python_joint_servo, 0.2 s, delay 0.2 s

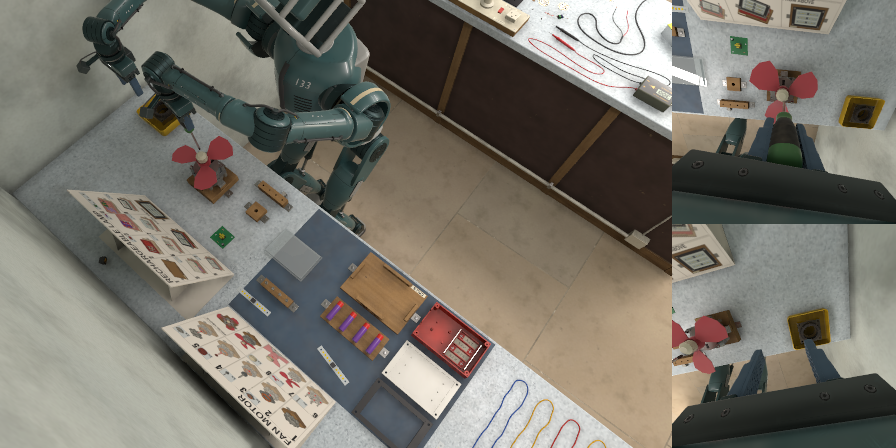R joints 123 56 -107 91 -72 100 24, 469 -324 290, 0 1 -100, 17 -98 -1, 56. L joints 122 -3 -96 69 122 -95 75, 421 -84 329, -1 1 -100, 4 -100 -1, 29. Torso joints 367. Base. Camera 599 780 1422, -25 -31 -92, -77 64 0
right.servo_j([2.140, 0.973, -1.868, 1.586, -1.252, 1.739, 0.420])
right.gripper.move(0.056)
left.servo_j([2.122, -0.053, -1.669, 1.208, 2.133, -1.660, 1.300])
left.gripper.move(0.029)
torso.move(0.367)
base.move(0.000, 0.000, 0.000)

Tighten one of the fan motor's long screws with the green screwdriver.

right.servo_j([2.142, 0.972, -1.867, 1.583, -1.251, 1.742, 0.419])
left.servo_j([2.175, -0.129, -1.729, 1.167, 2.210, -1.616, 1.728])
left.gripper.move(0.001)
torso.move(0.366)
